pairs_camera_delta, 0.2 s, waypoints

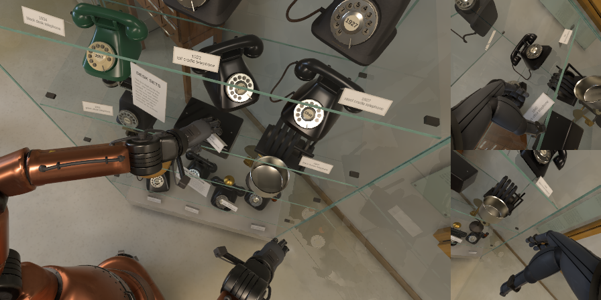R 98 269 780, -7 39 92, 78 -55 29, 81, tips 13 -10 103, 18 89 104, 3 90 105, -11 90 102. L -44 -25 793, 19 16 97, -72 69 3, 57, tips 13 -5 105, 18 -74 106, 3 -74 105, -10 -74 102. Camera 1064, 7 -39 -92

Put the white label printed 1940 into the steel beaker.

R: position x=+0 y=+0 z=+0 | L: position x=+7 y=-4 z=+3 rotation rx=+0.8 ry=+0.8 rz=-0.6 thumb thumb_x=+0 thumb_y=+0 thumb_z=+0 index index_x=+0 index_y=+0 index_z=+0 middle middle_x=+0 middle_y=+0 middle_z=+0 ring ring_x=+0 ring_y=+0 ring_z=+0
